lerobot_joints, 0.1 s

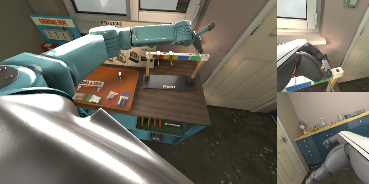R joints -53 13 28 109 40 23 62, 233 -493 100, 93 16 -34, 25 -93 25, 96, tips 15 -12 123, 21 106 124, 4 106 125. L joints 80 28 -77 77 34 -51 115, 703 104 269, 41 -61 -68, -81 -58 2, 25, tips 15 -26 125, 21 -65 126, 3 -66 125. Torso joints 359. Base. Head 38 55. Camera 108 44 603, 45 35 -82, 62 -79 0
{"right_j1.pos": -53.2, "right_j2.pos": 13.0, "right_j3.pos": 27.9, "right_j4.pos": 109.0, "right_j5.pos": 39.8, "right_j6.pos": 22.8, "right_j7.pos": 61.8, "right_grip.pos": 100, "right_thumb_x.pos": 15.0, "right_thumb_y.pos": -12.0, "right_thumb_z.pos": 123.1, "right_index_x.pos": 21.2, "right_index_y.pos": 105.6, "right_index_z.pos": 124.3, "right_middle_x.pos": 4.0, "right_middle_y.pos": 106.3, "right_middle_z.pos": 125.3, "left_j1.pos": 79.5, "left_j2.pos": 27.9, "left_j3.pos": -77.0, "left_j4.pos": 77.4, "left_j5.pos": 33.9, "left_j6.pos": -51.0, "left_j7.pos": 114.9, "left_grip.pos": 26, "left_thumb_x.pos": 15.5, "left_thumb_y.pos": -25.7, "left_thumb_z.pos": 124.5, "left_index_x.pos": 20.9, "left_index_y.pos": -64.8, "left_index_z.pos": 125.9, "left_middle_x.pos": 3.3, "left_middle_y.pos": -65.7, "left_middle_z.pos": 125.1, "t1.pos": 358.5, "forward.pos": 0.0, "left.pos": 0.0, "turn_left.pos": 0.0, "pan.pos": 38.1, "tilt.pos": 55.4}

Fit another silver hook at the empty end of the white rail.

{"right_j1.pos": -53.2, "right_j2.pos": 12.9, "right_j3.pos": 27.9, "right_j4.pos": 109.1, "right_j5.pos": 39.8, "right_j6.pos": 22.8, "right_j7.pos": 61.8, "right_grip.pos": 100, "right_thumb_x.pos": 15.0, "right_thumb_y.pos": -12.0, "right_thumb_z.pos": 123.1, "right_index_x.pos": 21.2, "right_index_y.pos": 105.6, "right_index_z.pos": 124.3, "right_middle_x.pos": 4.0, "right_middle_y.pos": 106.3, "right_middle_z.pos": 125.3, "left_j1.pos": 79.2, "left_j2.pos": 28.1, "left_j3.pos": -77.0, "left_j4.pos": 77.6, "left_j5.pos": 33.6, "left_j6.pos": -50.8, "left_j7.pos": 115.0, "left_grip.pos": 10, "left_thumb_x.pos": 17.7, "left_thumb_y.pos": -43.0, "left_thumb_z.pos": 120.3, "left_index_x.pos": 20.3, "left_index_y.pos": -52.1, "left_index_z.pos": 122.1, "left_middle_x.pos": 3.5, "left_middle_y.pos": -61.2, "left_middle_z.pos": 123.7, "t1.pos": 358.6, "forward.pos": 0.0, "left.pos": 0.2, "turn_left.pos": 0.0, "pan.pos": 37.9, "tilt.pos": 55.4}
